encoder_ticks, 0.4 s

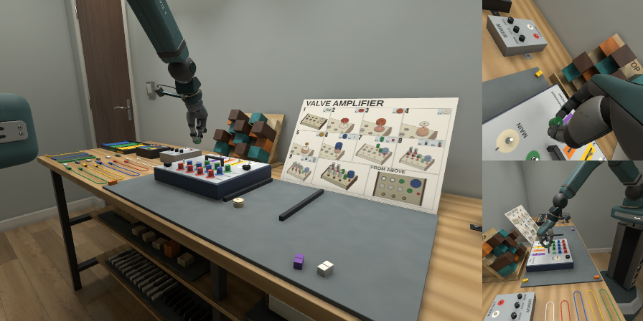R joints 6 47 89 13 0, 693 -57 139, -11 1 -99, 99 -11 -11, 4, tips 16 34 124, 15 61 125, 7 44 63. Torso joints 700. Base. Camera -104 -406 266, 94 23 -23, 24 -97 -1
2122,2581,3064,2197,2049,4,16,34,124,15,61,125,7,44,63,700,0,0,2048

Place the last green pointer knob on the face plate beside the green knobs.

2146,2575,3175,2089,2048,0,15,40,122,16,55,124,7,44,63,700,0,0,2048
